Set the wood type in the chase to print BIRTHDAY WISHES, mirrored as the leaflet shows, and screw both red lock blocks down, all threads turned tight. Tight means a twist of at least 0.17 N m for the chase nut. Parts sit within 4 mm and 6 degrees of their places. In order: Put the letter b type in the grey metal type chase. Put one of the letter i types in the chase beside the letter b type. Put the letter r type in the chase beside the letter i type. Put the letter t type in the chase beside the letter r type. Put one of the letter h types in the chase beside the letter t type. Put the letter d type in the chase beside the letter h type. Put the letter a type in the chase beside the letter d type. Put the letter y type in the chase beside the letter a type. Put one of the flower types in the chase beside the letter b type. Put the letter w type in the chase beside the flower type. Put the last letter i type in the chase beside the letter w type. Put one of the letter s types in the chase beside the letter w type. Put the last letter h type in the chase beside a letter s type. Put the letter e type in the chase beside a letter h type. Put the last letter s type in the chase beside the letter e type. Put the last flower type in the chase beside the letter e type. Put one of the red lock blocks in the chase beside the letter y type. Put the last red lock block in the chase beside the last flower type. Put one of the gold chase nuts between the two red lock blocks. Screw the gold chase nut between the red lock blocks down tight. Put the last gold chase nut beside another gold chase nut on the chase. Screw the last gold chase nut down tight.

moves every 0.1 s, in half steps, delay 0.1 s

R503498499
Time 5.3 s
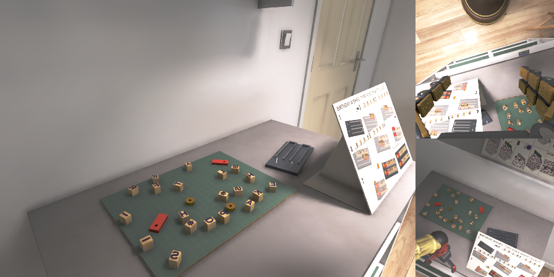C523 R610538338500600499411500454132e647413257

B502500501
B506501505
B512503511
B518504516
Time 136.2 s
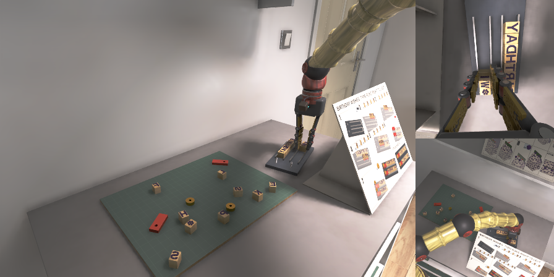C523 R591600458500600500418500558024e599475369

R501496499
hold
hold
R500496497500500500510
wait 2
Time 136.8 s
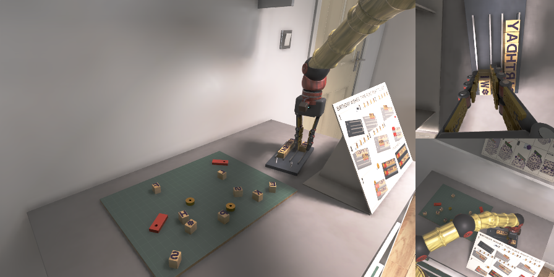C523 R591601459500600500418500558024e599476369

hold
hold
hold
hold
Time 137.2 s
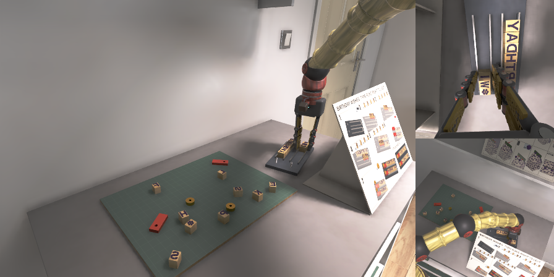C523 R591601459500600500418500558034e599476369

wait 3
R500488497
R500480497
R498472496
R494468489500498500500
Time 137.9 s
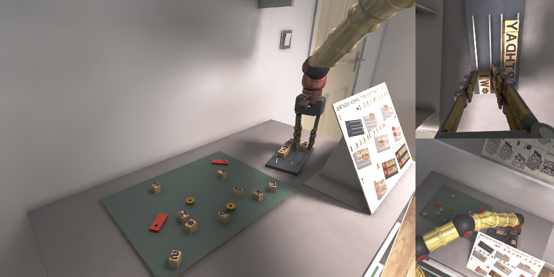C523 R591599459500600500418500558034e599475369

R479470478500492500500
R462478462500488500500
R441486443500482500500
R427492429500478500500
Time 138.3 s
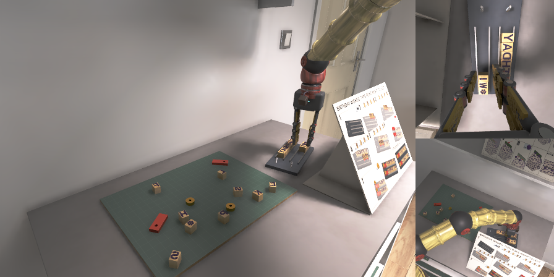C523 R588595456500600500416500555034e597469365

R419496419500476500500
R417496419500474500500
R415496418500472500500
R417496417497474500500
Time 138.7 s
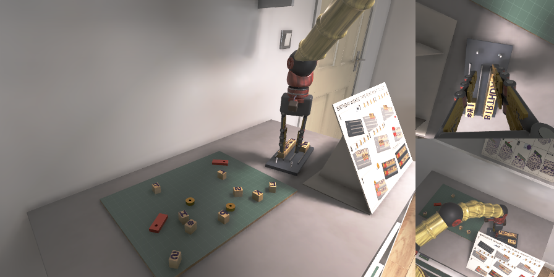C523 R569594438500600501407500538034e588459357

R417496417497474500500
R417498419499474501500
R417496419499474501500
R417496417499474501500
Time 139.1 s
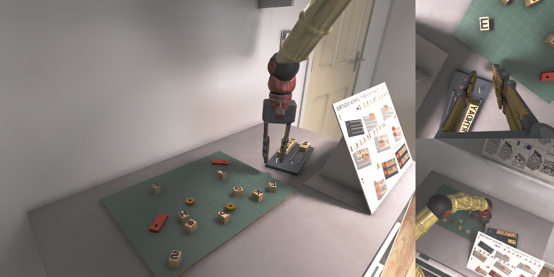C523 R551594421500600501402500519034e578453348

R417496417499474501500
R418498418499474501500
R424498426500476500500
R436498437500480500500
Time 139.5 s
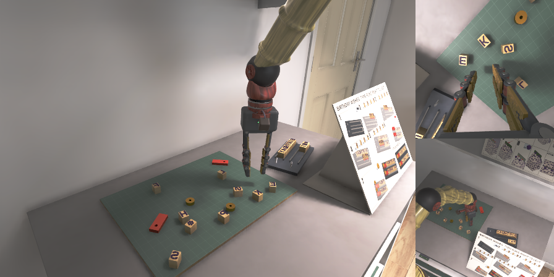C523 R533594403500600500400500499034e569449339

R455498455499486501500
R475500471499492501500
R490500488499496501500
hold
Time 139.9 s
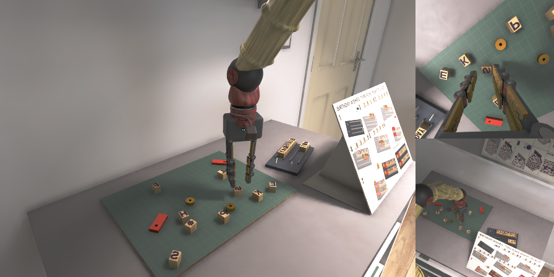C523 R522594393501600501401501488034e563448334

hold
hold
hold
hold
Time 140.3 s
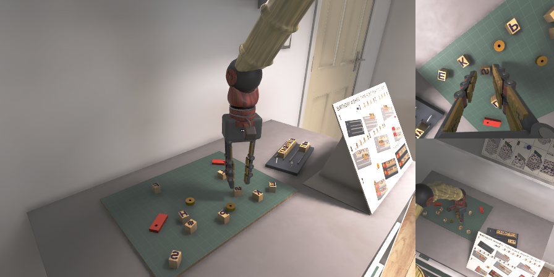C523 R522594393500600500401500487034e563448334

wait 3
R501506499
R500516500
R500526500
R500528500
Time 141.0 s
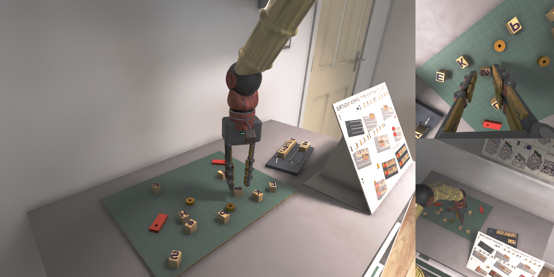C523 R522596393500600500401500487034e562449335

R501522499
R501512499
R500502497
R500498497
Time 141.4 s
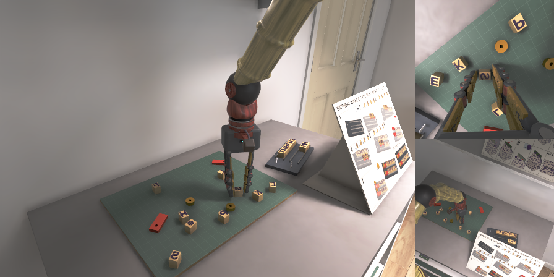C523 R522602393500600500401500487034e561453337

hold
R501496499500500500487
hold
hold
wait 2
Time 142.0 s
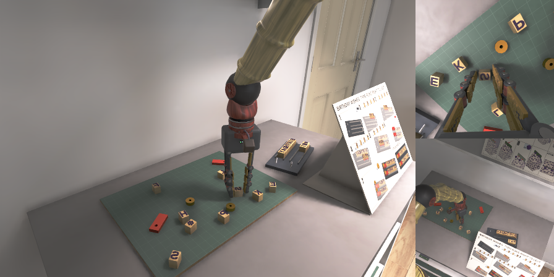C523 R522602393500600500401500487033e561453337

hold
hold
hold
R501488499500500500496
R501478499
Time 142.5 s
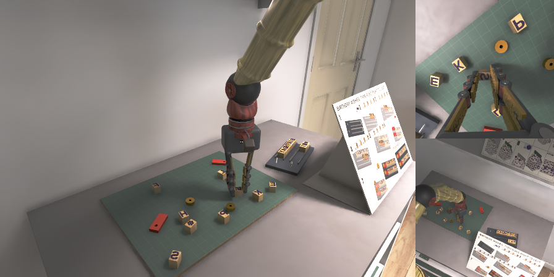C523 R522602393500600500401500487024e561453337

R503464500
R509458503500502500500
R522456518500506500500
R539462534500512500500
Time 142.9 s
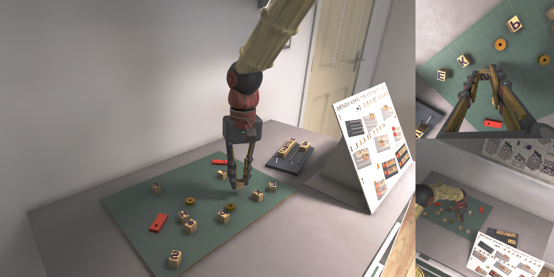C523 R522596394500600500401500487024e563449335

R563478556500520500500
R580490572500526500500
R591496582500528500500
R595496586500530500500
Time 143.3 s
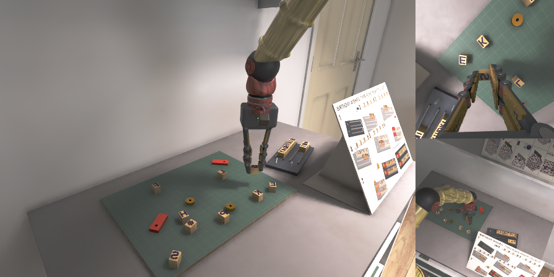C523 R534591405500600500400500501024e570448339

R596496587501532499500
R596496584501532499500
R596496584501530499500
R596496584501530499500
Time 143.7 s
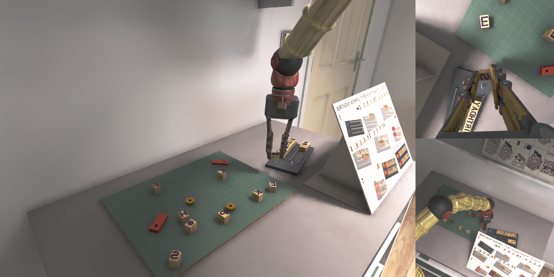C523 R557591427499600499404499527024e581453349

R595496586503530497500
R592500583503530497500
R583504575501528499500
R571506564503524500500
